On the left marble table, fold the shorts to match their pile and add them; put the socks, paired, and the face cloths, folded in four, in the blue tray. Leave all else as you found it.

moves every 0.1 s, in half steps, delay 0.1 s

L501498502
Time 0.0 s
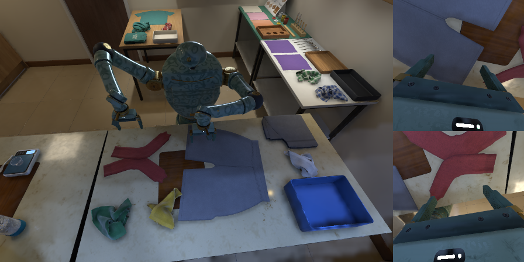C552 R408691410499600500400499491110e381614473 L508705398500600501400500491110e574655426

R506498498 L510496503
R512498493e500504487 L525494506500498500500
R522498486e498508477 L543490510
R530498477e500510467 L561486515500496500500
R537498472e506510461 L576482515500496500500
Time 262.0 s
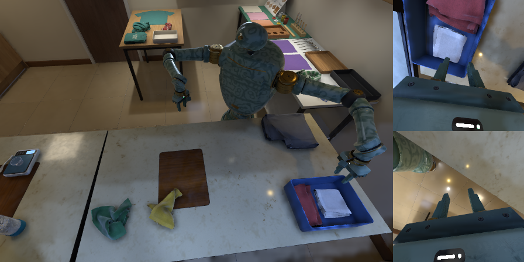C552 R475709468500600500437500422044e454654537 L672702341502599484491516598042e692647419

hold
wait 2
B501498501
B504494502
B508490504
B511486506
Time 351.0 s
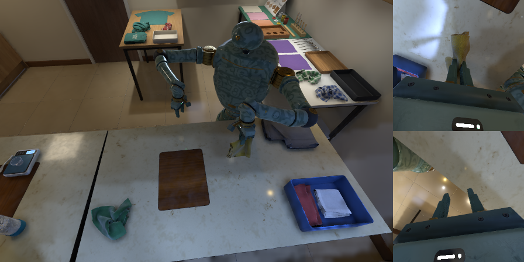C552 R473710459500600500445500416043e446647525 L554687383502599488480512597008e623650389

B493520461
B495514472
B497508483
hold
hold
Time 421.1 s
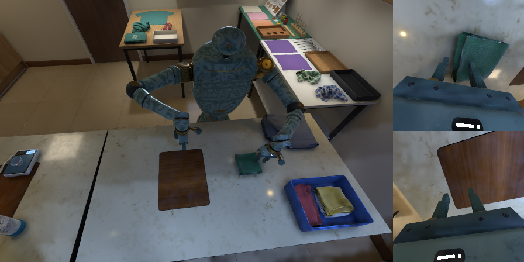C552 R481709394500600500509500400044e423643434 L593736382474597498404474493047e647687443

L479476498502500489500
L466470498501500482500
L456474498500500477500
L446484495501500474500
L444492495502502473500
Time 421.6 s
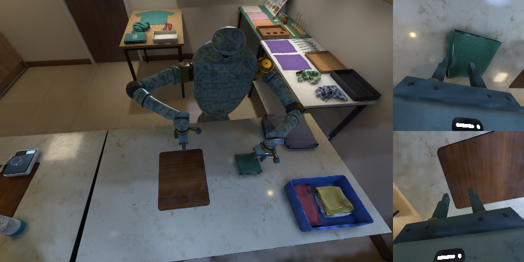C552 R481709394500600500509500400044e423643434 L585731381489599499401489493047e638681433

L441496494502502473500
L441498494502502473500
L442506496501502474500
L446514498500502477500
L458518497500502483500
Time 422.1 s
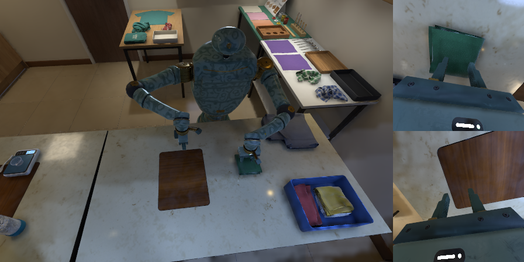C552 R481709394500600500509500400044e423643434 L569732380513599501401513495047e617676423

L470518497500502487500
L484510499
hold
hold
hold
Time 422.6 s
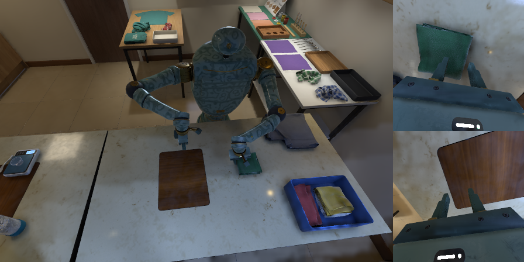C552 R481709394500600500509500400044e423643434 L564735379521598501402521496047e610676422

L501522502e494520509
L501540502
L500540503
L500526500500500500494
L501512502
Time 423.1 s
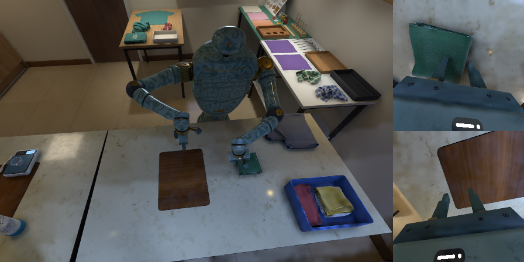C552 R481710394500600500509500400044e423643434 L564741379521598501402521496047e608681424

L504504502500500500488
L504500502
L506500501500500500493
L506498501
L506500501498500501494
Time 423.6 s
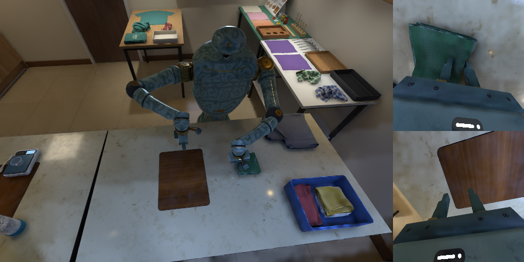C552 R481709394500600500509500400044e423643434 L565742379521598501402521496028e609682424

L506500501
L506500501500500500494
hold
L506500501500500500493
hold
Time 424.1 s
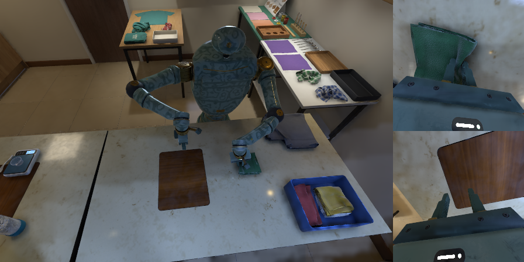C552 R481709394500600500509500400044e423643434 L566742379521598501402521496012e611681424

L507502502500500500495
L506502501
L507504502500500500495
L507504502500500500495
L507504502
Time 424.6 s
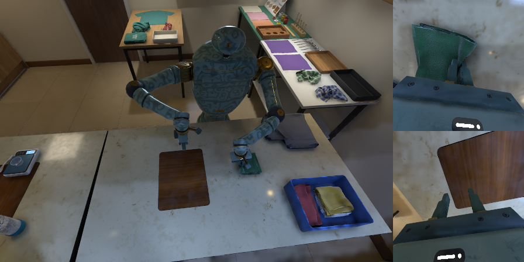C552 R481709394500600500509500400044e423643434 L567741379521598500402521496008e612681424

hold
hold
hold
L502496503
L504486502
L507474502
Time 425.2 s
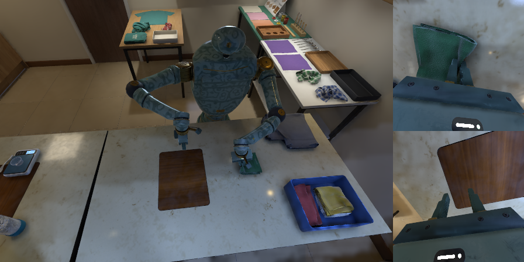C552 R481709394500600500509500400044e423643434 L568740379520598500402520496008e613681424

L507460502
L512452503500502500500
L518448504501504502500
L525446504502508503500
L532446503501510504500
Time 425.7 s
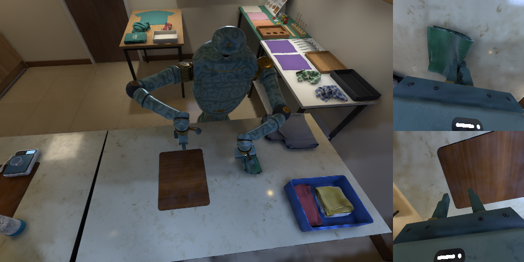C552 R481709394500600500509500400044e423643434 L571729380519598500402519498008e619674423

L535444504501514504500
L534442505501518504500
L533438508499522506500
L534434509499524506500e544476512
L534436509501526504500
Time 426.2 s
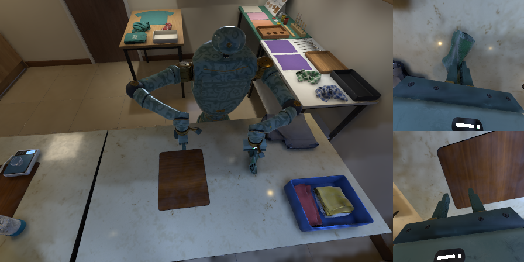C552 R481709394500600500509500400044e423643434 L580714381514599497402514513008e632666425

L533438508500528503500
L533440508500532503500
L533444508501534502500
L532448509500536500500
L529448508500536500500
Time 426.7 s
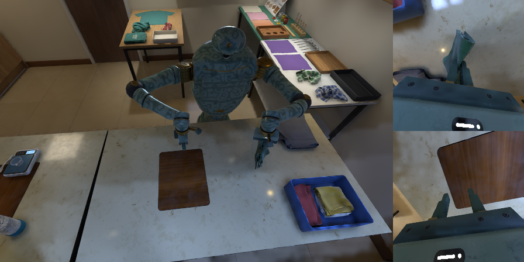C552 R481709394500600500509500400044e423643434 L589698383510599493409512540008e641659429

L529454508500532500500
L526460508500528500500
L519470506500524500500
L512478503500516500500e514486509
L507488502500508500500e509488506
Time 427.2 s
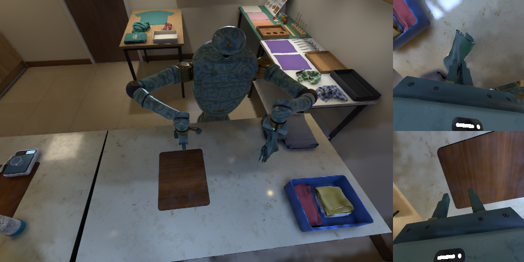C552 R481709394500600500509500400044e423643434 L595688384507599491421511560008e646655432

L502496503500504500500
hold
hold
hold
B500501498
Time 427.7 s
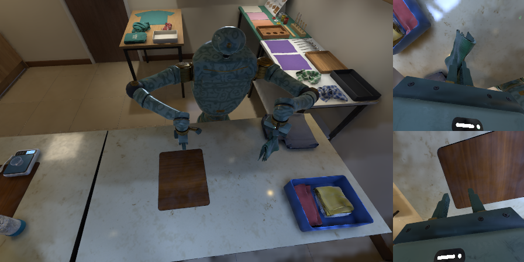C552 R481709394500600500509500400044e423643434 L596687385507599490423511563008e647654432

B498504492
B496509481
B495515468
B494521457
B492526448
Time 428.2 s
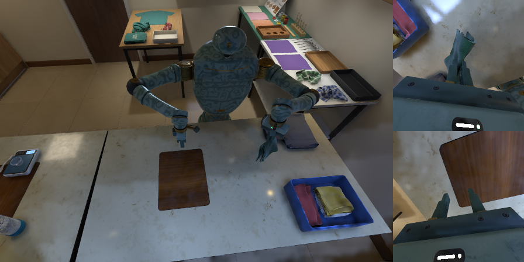C552 R477709401500600500502500400044e422643447 L591687383506599490428511568008e645654426

B490530440
B490533432
B489536426
R500500500 B489538423
B488539421
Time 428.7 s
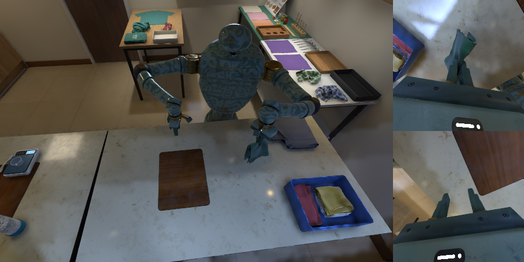C552 R469709422500600500481500402044e424643476 L577687380504599489444511582008e639654412

B488540421
B489539422
B490537426
L500500500500502500500 B490533432
B490530438
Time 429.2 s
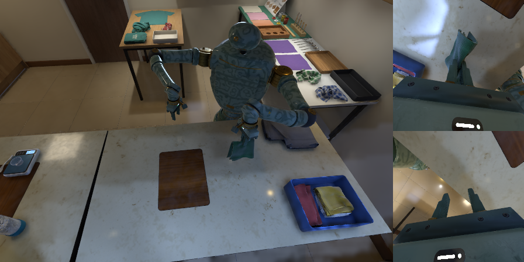C552 R467709454500600500451500413044e442643523 L556687381500599488472511595008e623654391

B491526446
L500498500 B493522455
B495516467
B496511478
B498505490
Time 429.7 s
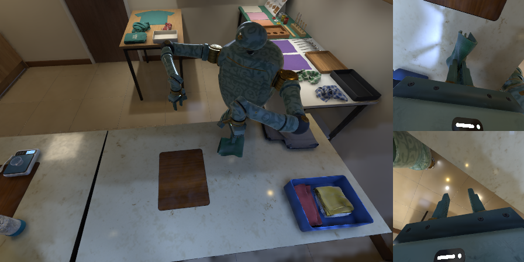C552 R469709472500600500437500422044e455643542 L545687384498599488489511599008e614654383

hold
hold
hold
hold
hold
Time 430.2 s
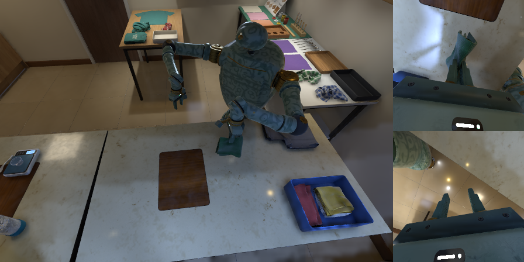C552 R469710473500600500436500423044e455643542 L544687385498599488490511599008e614654383

hold
hold
hold
hold
hold
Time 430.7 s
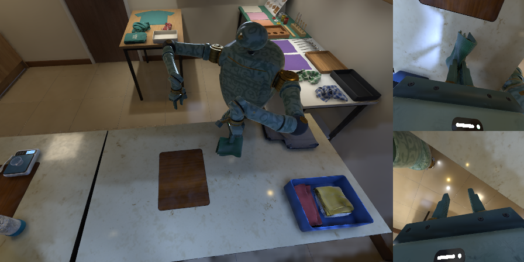C552 R469710473500600500436500423044e455643542 L544687385498599488490511599008e614654383

hold
hold
hold
L516498495
L534496489
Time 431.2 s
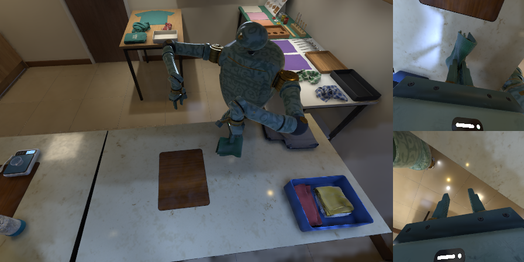C552 R469710473500600500436500423044e455643542 L544687385498599488490511599008e615654383

L555492484497502500500
L570492477496502498500
L581490472496500498500
L590490467498500497500e585500504
L593490468496502495500e582504509
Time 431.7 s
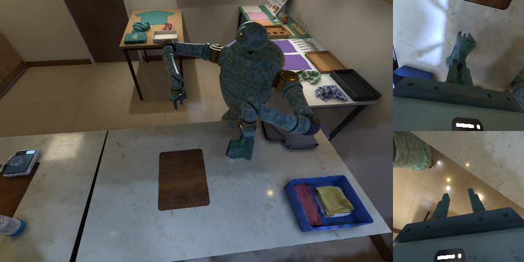C552 R469710473500600500436500423044e455643542 L561685378498599486490514599008e633653383

L595492467495502496500
L594492465495500496500
L592494463495500496500
L592494463
L592494463496502498500
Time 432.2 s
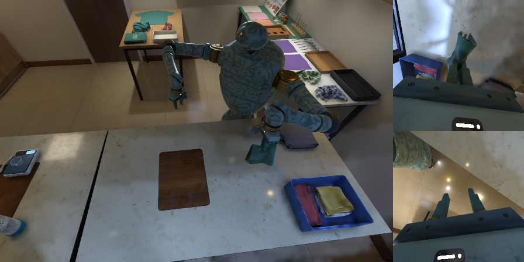C552 R469710473500600500436500423044e455643542 L584683370500598482491518598008e651653387

L591496462493502498500
L591498462493500498500
L591498462493500498500
L592496463493500498500
L594496462494500499500
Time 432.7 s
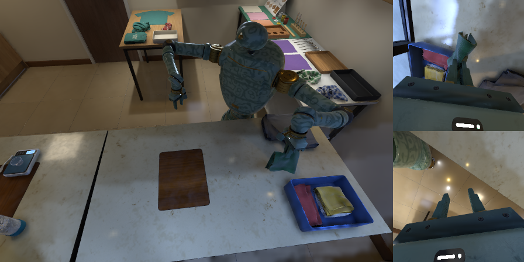C552 R469710473500600500436500423044e455643542 L608683359502598478492522597008e671653396

L594498462494500499500
L596498461492500499500
L594496459492500499500
L592496459492502499500
L589498456492502499500
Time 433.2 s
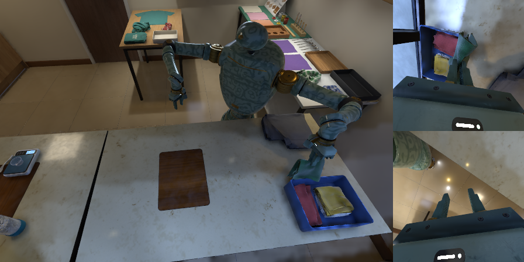C552 R469709473500600500436500423044e455643542 L636682347502596473492527596008e687647411

L588498454493500498500
L586498451493500498500
L579498449492500499500
L577500445492500499500
L572502439492500499500
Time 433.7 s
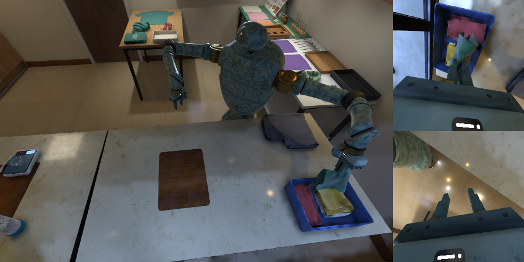C552 R469709473500600500436500423044e455643542 L658682334503595467492533594008e689646415

L564504432492500499500
L556506431489500498500
L547508435489500498500
L536506448
L524504462494500499500
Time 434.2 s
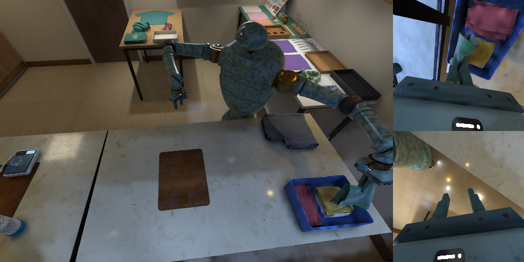C552 R469709473500600500436500423044e455643542 L673684318503592462492538592008e685649409

L510502480
hold
L497498500
hold
hold
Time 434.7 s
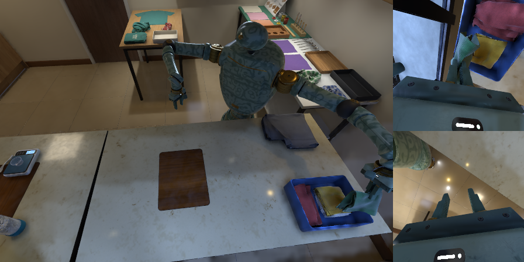C552 R469709473500600500436500423044e455643542 L677684313503592460492540591008e682650405

hold
L499498498497500500500
hold
hold
L498498501
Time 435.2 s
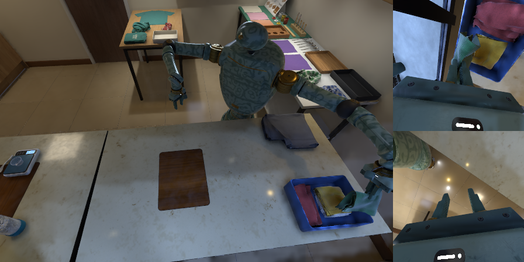C552 R469709473500600500436500423044e455643542 L676685313503591459492541591008e682650405

hold
hold
hold
hold
L500510503500500500500
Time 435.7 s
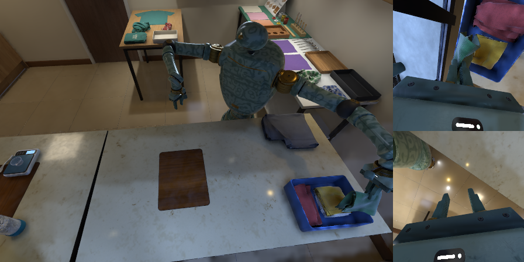C552 R469709473500600500436500423044e455643542 L676685313503591459492541591008e682650405

L499524506
L499538506
L501550502
L502556489496500501500
L500556477492500499500
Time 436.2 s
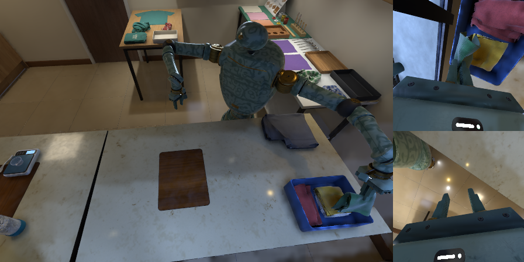C552 R469709473500600500436500423044e455643542 L676694313503591460492540591008e683650407

L502546466489500498500
L504536462489500498500
L503534478
L502538499499500498500
L499536516503500500500
